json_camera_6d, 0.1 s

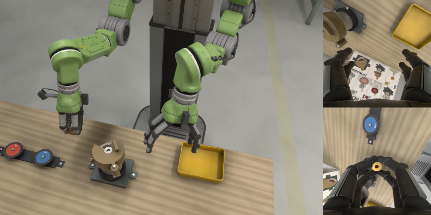R -283 69 879, -11 82 57, -3 -57 82, 0, tips 19 -6 147, 18 7 147, -18 6 146, -18 -7 146. L 26 105 776, -20 84 51, 95 5 29, 116, tips 18 66 147, 18 -66 147, -18 -66 147, -18 66 147. Base. Camera 859, 3 -62 -78
{"right": {"position": [-0.283, 0.069, 0.879], "rotation": [-0.994, -0.072, -0.084, -0.028, -0.574, 0.818], "gripper": 0.000, "thumb": [0.019, -0.006, 0.147], "index": [0.018, 0.007, 0.147], "middle": [-0.018, 0.006, 0.146], "ring": [-0.018, -0.007, 0.146]}, "left": {"position": [0.026, 0.105, 0.776], "rotation": [-0.223, -0.542, 0.810, 0.955, 0.046, 0.294], "gripper": 0.116, "thumb": [0.018, 0.066, 0.147], "index": [0.018, -0.066, 0.147], "middle": [-0.018, -0.066, 0.147], "ring": [-0.018, 0.066, 0.147]}, "base": [0.000, 0.000, 0.000]}

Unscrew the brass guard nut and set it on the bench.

{"right": {"position": [-0.313, 0.072, 0.924], "rotation": [-0.937, -0.290, 0.195, 0.340, -0.625, 0.703], "gripper": 0.000, "thumb": [0.018, -0.001, 0.144], "index": [0.018, -0.001, 0.144], "middle": [-0.018, 0.000, 0.143], "ring": [-0.018, -0.001, 0.144]}, "left": {"position": [-0.033, 0.100, 0.775], "rotation": [-0.231, -0.551, 0.802, 0.945, 0.068, 0.319], "gripper": 0.116, "thumb": [0.018, 0.066, 0.147], "index": [0.018, -0.066, 0.147], "middle": [-0.018, -0.066, 0.147], "ring": [-0.018, 0.066, 0.147]}, "base": [0.000, 0.000, 0.000]}
